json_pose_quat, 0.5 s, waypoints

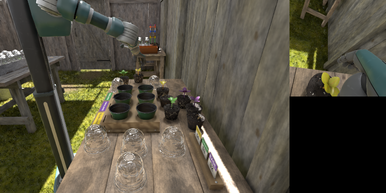R 541 226 133, -1 2 -100, 70 71 1, 96, tips 15 -10 124, 22 103 125, 4 103 126, -13 104 122, -28 101 104. Base. Camera 153 -1007 470, 31 85 -43, 94 -34 -1
{"arm": {"position": [0.541, 0.226, 0.133], "rotation": [0.008, -0.381, -0.925, -0.007], "gripper": 0.096, "thumb": [0.015, -0.010, 0.124], "index": [0.022, 0.103, 0.125], "middle": [0.004, 0.103, 0.126], "ring": [-0.013, 0.104, 0.122], "little": [-0.028, 0.101, 0.104]}, "base": [0.000, 0.000, 0.000]}

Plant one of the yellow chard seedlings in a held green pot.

{"arm": {"position": [0.542, 0.223, 0.071], "rotation": [0.008, -0.385, -0.923, -0.007], "gripper": 0.089, "thumb": [0.015, -0.003, 0.125], "index": [0.021, 0.096, 0.126], "middle": [0.004, 0.098, 0.126], "ring": [-0.013, 0.100, 0.121], "little": [-0.028, 0.096, 0.106]}}
